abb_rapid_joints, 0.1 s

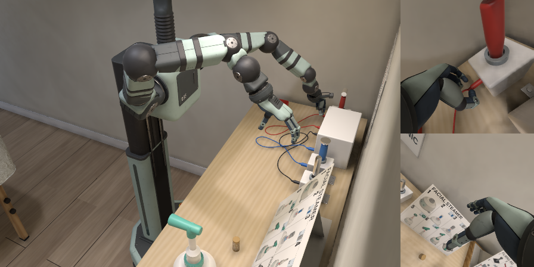R joints 152 31 50 101 61 -16 -24, 531 -188 451, 0 0 -100, 100 0 0, 81, tips 13 -10 103, 18 89 104, 3 90 105, -11 90 102. L joints 90 49 43 59 42 10 27, 544 548 49, 32 -15 -93, 1 -99 16, 13, tips 14 -21 90, 14 -58 92, 5 -37 61, -9 -34 54. Torso joints 813. Base. Camera 743 -985 1073, -40 68 -61, 88 47 -4
T_ROB_R: MoveAbsJ [152.2,31.1,50.3,100.6,60.7,-16.4,-23.8], vmax, fine, tool0;
T_ROB_R: g_MoveTo 80.6;
T_ROB_R: Set_thumb [12.5,-10.3,103.3];
T_ROB_R: Set_index [17.7,89.0,104.3];
T_ROB_R: Set_middle [3.3,89.6,105.3];
T_ROB_R: Set_ring [-10.5,89.9,102.2];
T_ROB_L: MoveAbsJ [89.8,49.3,42.6,58.6,41.6,9.7,27.3], vmax, fine, tool0;
T_ROB_L: g_MoveTo 13.4;
T_ROB_L: Set_thumb [14.5,-21.2,90.3];
T_ROB_L: Set_index [14.3,-57.5,91.8];
T_ROB_L: Set_middle [5.5,-36.9,60.7];
T_ROB_L: Set_ring [-8.6,-33.8,54.5];
Set_torso [812.9];
Set_base [0.0,0.0,0.0];

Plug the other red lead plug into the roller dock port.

T_ROB_R: MoveAbsJ [152.3,31.2,50.3,100.7,60.7,-16.4,-23.7], vmax, fine, tool0;
T_ROB_L: MoveAbsJ [100.9,57.5,40.2,73.1,46.3,16.4,25.3], vmax, fine, tool0;
T_ROB_L: Set_thumb [14.6,-21.3,90.1];
T_ROB_L: Set_index [14.1,-58.1,91.5];
T_ROB_L: Set_middle [5.5,-37.1,61.9];
T_ROB_L: Set_ring [-8.6,-33.9,54.7];
Set_base [0.2,0.0,0.0];
